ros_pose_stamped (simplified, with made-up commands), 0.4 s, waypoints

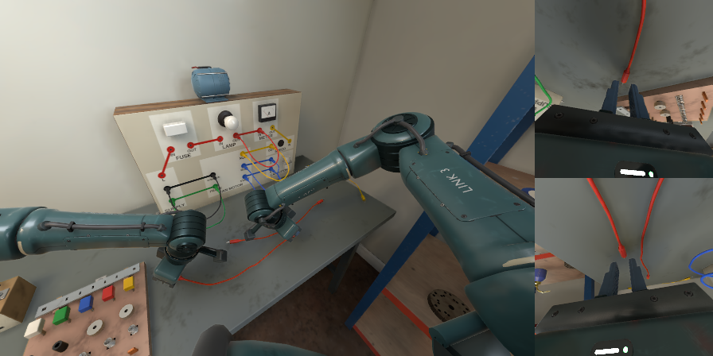R 452 -188 44, 21 -54 -81, 93 36 0, 20. L 403 153 42, 20 40 -89, -90 44 -1, 19. Base. Head -14 35. Camera 115 -21 501, 79 -20 -57, -24 -97 0
right_pose: {position: {x: 0.4523, y: -0.1877, z: 0.0443}, orientation: {x: 0.537, y: 0.786, z: -0.173, w: 0.254}}
right_gripper: {position: 0.0195}
left_pose: {position: {x: 0.4031, y: 0.1531, z: 0.0422}, orientation: {x: -0.517, y: 0.824, z: 0.119, w: 0.198}}
left_gripper: {position: 0.0193}
base: {forward: 0.0000, left: 0.0000, turn_left: 0.000}
head: {pan: -0.244, tilt: 0.612}

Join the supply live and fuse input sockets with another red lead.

right_pose: {position: {x: 0.4546, y: -0.1909, z: 0.0142}, orientation: {x: 0.537, y: 0.786, z: -0.173, w: 0.254}}
left_pose: {position: {x: 0.4051, y: 0.1539, z: 0.0123}, orientation: {x: -0.508, y: 0.830, z: 0.120, w: 0.198}}
head: {pan: -0.246, tilt: 0.611}
